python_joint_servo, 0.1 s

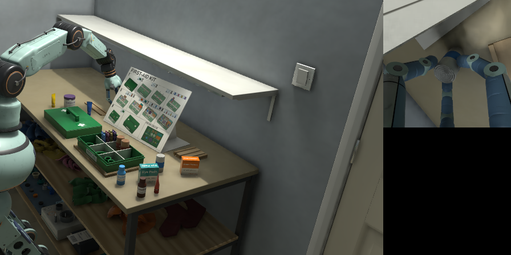R joints -31 62 52 -27 53 -74, 634 309 62, 30 -18 -94, -45 84 -30, 34, tips 0 -25 147, 22 12 147, -22 13 147. Torso joints 286. Base. Camera -406 -1406 779, 63 68 -38, 77 -63 14
arm.servo_j([-0.547, 1.080, 0.904, -0.478, 0.930, -1.291])
arm.gripper.move(0.034)
arm.move_thumb(0.000, -0.025, 0.147)
arm.move_index(0.022, 0.012, 0.147)
arm.move_middle(-0.022, 0.013, 0.147)
torso.move(0.286)
base.move(0.000, 0.000, 0.000)

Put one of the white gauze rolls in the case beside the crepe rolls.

arm.gripper.move(0.018)
arm.move_thumb(0.000, -0.024, 0.147)
arm.move_index(0.020, 0.012, 0.147)
arm.move_middle(-0.017, 0.010, 0.147)
